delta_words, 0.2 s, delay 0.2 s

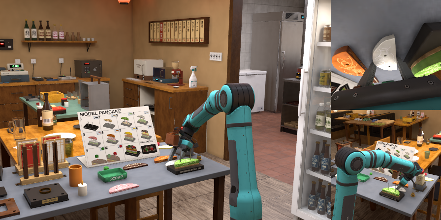R 51 626 1830, -43 82 -39, 67 0 -74, 55. Base. Camera 645, 0 19 98, 100 -1 0

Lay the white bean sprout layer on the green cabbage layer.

R right 4 up 79 near 6 cw 4 close 10
